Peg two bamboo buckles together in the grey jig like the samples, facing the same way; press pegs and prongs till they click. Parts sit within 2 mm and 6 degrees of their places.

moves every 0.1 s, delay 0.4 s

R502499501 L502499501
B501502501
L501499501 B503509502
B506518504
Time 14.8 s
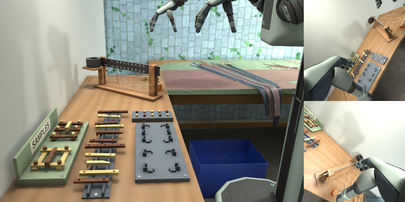C520 R512528541500600499401500517080t513490603i518589604m503590605r489590602e581468583 L545520449499600500599501483081t513510603i518411604m503410605r489410602e588440492

B509526505
B511534508
B514542509
B516548511
B517552512
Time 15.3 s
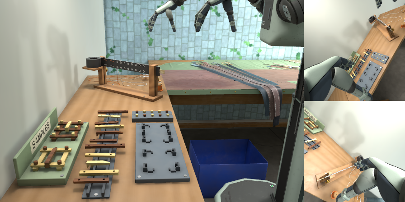C520 R510528537500600499401500516080t513490603i518589604m503590605r489590602e579468579 L544519444499600499599501484081t513510603i518411604m503410605r489410602e586441488

B518556513
R502499501 B519559513
B519560513
B519559513
B519558513
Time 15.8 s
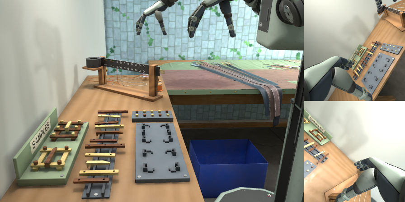C520 R498528507501600499401501512080t513490603i518589604m503590605r489590602e566468556 L535520417500600500599500487081t513510603i518411604m503410605r489410602e577441465

B518554512
B517551511
B515545510
B513538509
B510531508
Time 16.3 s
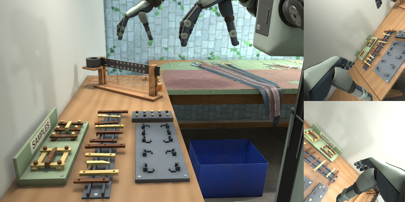C520 R485528470501600500400501508080t513490603i518589604m503590605r489590602e551468522 L526520381500600500600500492081t513510603i518411604m503411605r489410602e566441432

B508523505
B505515503
hold
hold
hold
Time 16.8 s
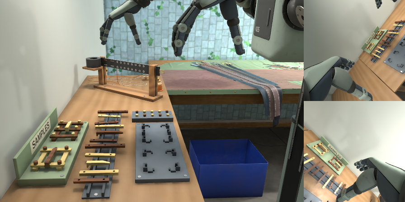C520 R477528445501600500400501504080t513490603i518589604m503590605r489590602e540467498 L521520357500600500600500496081t513510603i518411604m503410605r489410602e559440408

hold
hold
hold
hold
hold
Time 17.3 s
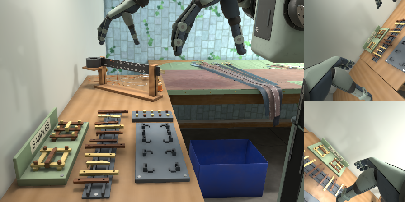C520 R476528443500600499400500504080t513490603i518589604m503590605r489590602e538467494 L521519356499600499600501496081t513510603i518411604m503410605r489410602e558440405

hold
hold
Li499500500m500506500r500501500
L501500500i498500500m500528495r500517501
Li496500500m501547477r501544490
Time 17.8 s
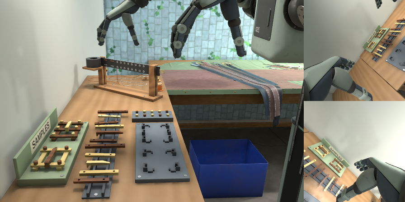C520 R476528442501600500400501504080t513490603i518589604m503590605r489590602e538468493 L520520355500600500600500496081t513510603i518411604m503411605r489410602e557441404

Li496500500m502543464r502553464
Lm503524467r502537457
Lr501513468
Lm500502492
Lm500500495r500500495
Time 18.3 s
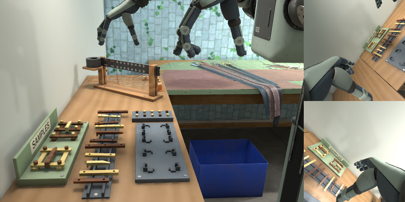C520 R476528442501600500400501504080t513490603i518589604m503590605r489590602e538468493 L520520355500600500600500496067t513510603i515411604m503450592r490442598e557441404

Lt500499501i500502501r500499496
R504500504500498500500 L500501502500501500500t500495501i500505501
R508500509500496500500 L497505504500503500500t500492501i500508501
R515500520500492500500 L491512507499508501500t500489501i500510500
R523500530500487500500 L486519511498513502500t500490501i500510500
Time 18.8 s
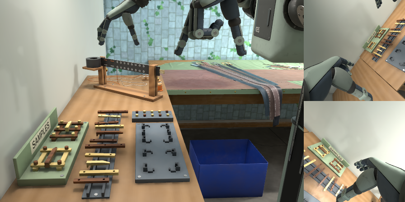C520 R476528442501600500400501504080t513490603i518589604m503590605r489590602e538468493 L520520355500600500600500496060t513511603i513412604m505464564r491467558e557441404

R529499538499483499500 L483524513498515502500t500493500i500510500
R533499541499482499500 L481527514498516502500t500494499i500511500
R534500541500481499500 L480528514498517502500t500493499i500511500
R534500540500480499500 L480528513498518503500t500492499i500511500
R534500540500480499500 L481528512498518503500t500491500i500505500
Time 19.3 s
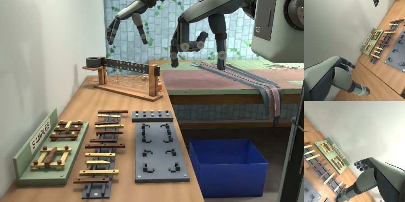C520 R483528451500600500401500489080t513490603i518589604m503590605r489590602e538464507 L515526358498600498598502482041t513498606i513426605m505463563r491466556e554443401

R534500541500481499500 L481528513498517502500t500490500i500505500
R534499541500481499500 L480527514498517502500t500490500i500504500
R534499542500481500500 L480527514498517502500t500499499i500504499
R533499541500481500500 L480527513498517503500t500498499i500506499m500500498r500500498
R533500541500481499500 L480528513498517503500t499498500i499501500m499500500r501500500
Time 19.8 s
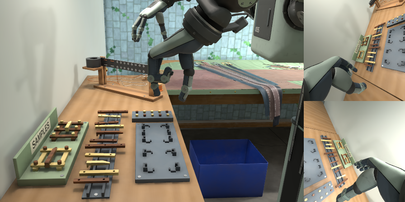C520 R500528472500600500411500455080t513490603i518589604m503590605r489590602e545463541 L504542364494600496587504452023t513487605i513440606m505463563r491466556e545452394

R533504541500481499500 L480528512498517503500t500496500
R532509540500481500500 L480528512498517502500m500500501r500500501
R531518539500481500500 L480527512498517502500t500498499i500503499m500500499r500500499
R529527536500482500500 L480528513498517502500t500500501i500499500m501500500r499500500
R525535530500486499500 L480528512498517503500t500499500i500501500
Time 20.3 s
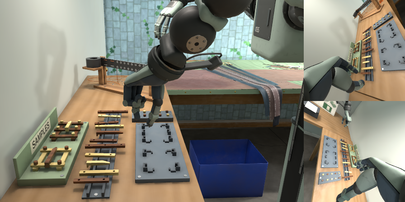C520 R518528494500600500432500427080t513490603i518589604m503590605r489590602e563473569 L492557371489599495568504426013t513480604i513445605m505463562r492466555e535464389

R519540522500489499500 L480528512498517503500t500498500i500502500m500500499r500500499
R512545513500493500500 L480528511498517502500t500499500i500499500m499500500r500500501
R506548506 L480528511498517502500
R503549502 L480527511498516503500m500500501r500500501
R502549500 L481525510499515503500
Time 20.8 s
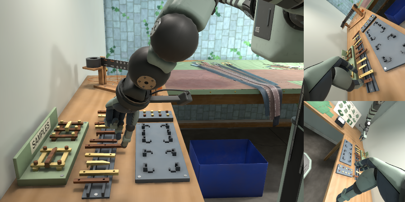C520 R533542512500600499457500410080t513490603i518589604m503590605r489590602e584491584 L481572378483599496540503409011t513478604i513445605m506463562r491466555e528481385

R502547500 L485521508499512502500
R502543500 L489516505499509502500
R502537500 L494510503499505502500
R502531500 L498504501499502501500
R501522500
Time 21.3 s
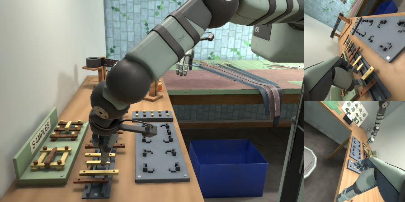C520 R535568514500600499461500408080t513490603i518589604m503590605r489590602e587500586 L470587384480598499511501401011t513477604i513444605m505463562r491466556e526503380

R501514501
R501506500
hold
R501500500
hold
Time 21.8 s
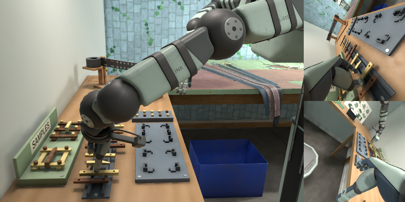C520 R535585514500600499461499408080t513490603i518589604m503590605r489590602e581503585 L467591386479598498504499400011t513477604i513444605m505463562r491466556e529517375

hold
R501499500
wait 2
L503500501500501500500
L503501502
L504503501501501500500
L503506502501501500500
L503508500
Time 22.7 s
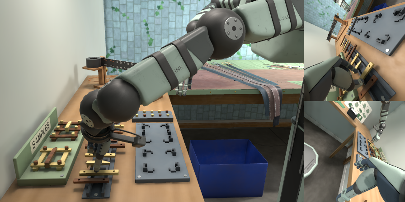C520 R535586514500600499461499408080t513490603i518589604m503590605r489590602e581504585 L467591386478598498504499400011t513477604i513444605m505463562r491466556e529517376

L502509500
L502507501
L502504501
hold
L503500500
